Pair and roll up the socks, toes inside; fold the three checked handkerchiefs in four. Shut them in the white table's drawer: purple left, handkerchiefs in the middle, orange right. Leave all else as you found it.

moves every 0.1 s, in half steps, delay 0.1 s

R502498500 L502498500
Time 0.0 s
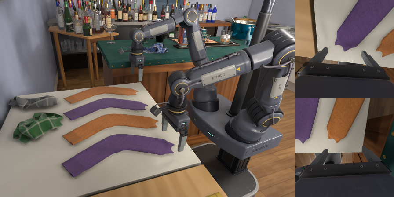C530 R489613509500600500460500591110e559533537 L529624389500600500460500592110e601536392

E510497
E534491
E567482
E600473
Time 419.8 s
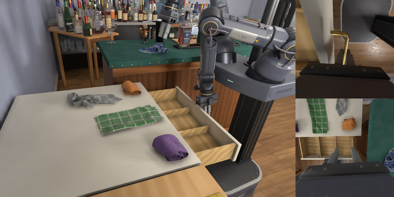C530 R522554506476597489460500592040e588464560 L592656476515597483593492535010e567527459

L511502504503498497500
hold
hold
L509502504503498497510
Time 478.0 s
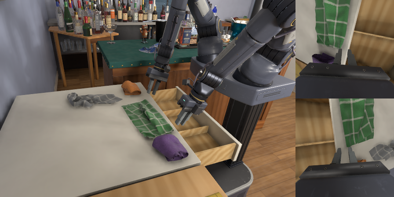C530 R511621477473592473412465467022e541492483 L539621412462592499583535543018e586504377

R503470508504498491500 L506470500504502491500
R499478502504500491500 L501478498504502491500
R497478501504500491500 L501478498504502491500
R500478504504498491500 L503476499504502491500e493460551
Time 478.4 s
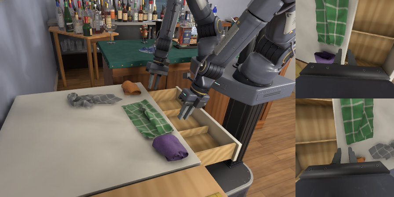C530 R511615478481595476410473465022e537482504 L541615412470595503587527542018e586488391

R497476503503498493500 L497474497503500493500e505474526
R490472498504498491500 L489472494504500491500e526494482
R486466497507498488500 L489468494507502488500e539512455
R484462498508498486500 L490466492508504486500e537514454
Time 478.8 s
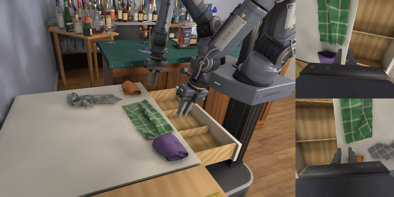C530 R509609479488597479409481463022e530483527 L539608411476597506588519543018e591486390

R487466495506496485500 L490468492508504486500e523512468
R487472495503498486500 L488470493507502488500e513512477
R489480496502498490500 L489478496505502491500
R497490497
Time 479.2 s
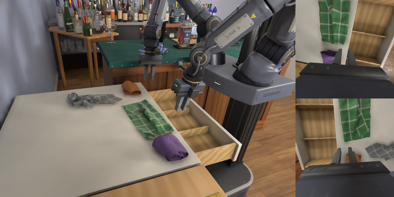C530 R505602478498598482408491461022e527486536 L536602409485598511591509541018e595488384

hold
hold
hold
hold
R494500493502510501500 L492500499498490499503
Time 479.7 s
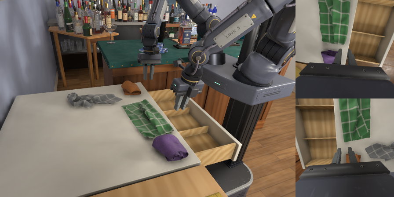C530 R506602477499598482408492461022e527486536 L536602409486598511591509541018e595488384

R486502486503520499496 L482500497499480497506
R477504476503528497500 L472502496500472496500
R474506473503534497494 L466506494501466496500
R473508470503536497500 L462506492500462496500
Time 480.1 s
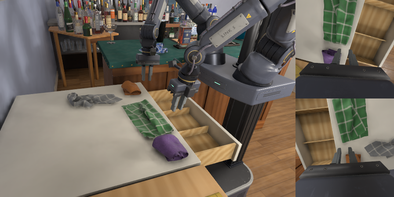C530 R502603474498599484404493473019e526487532 L532603408486599509585507552024e592488386

R473508470503538497500 L464508495500462494506
R474510473503538497500 L465508495500462494500
R476512474503538497495 L467510496500464496503
R478514474503538497500 L467512496500464496500
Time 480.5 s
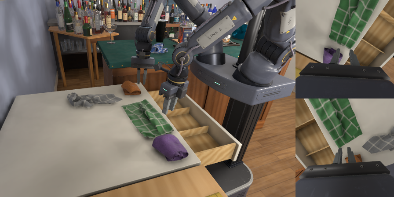C530 R496605467496599488400497504011e524491521 L523605407489599505564503576033e582491390

R479514477504536495500 L470512495500462496503
R481514478504536495500 L472512496500462496500
R481516478503538497500 L472514496500464494500
R482518480503538497500 L474514496501464496500
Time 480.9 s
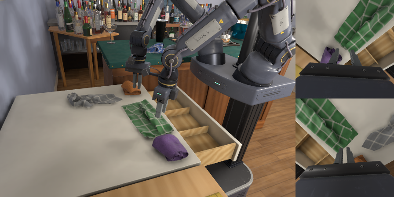C530 R491609462497600492405500531011e522495512 L516608406492600503541501591036e575495394

R484518481503536497497 L475514499501462496500
R485518484503536499500 L475516497500462496500
R486522482503538499496 L475518499499464497503
R485524484503538499500 L477520498499464497500
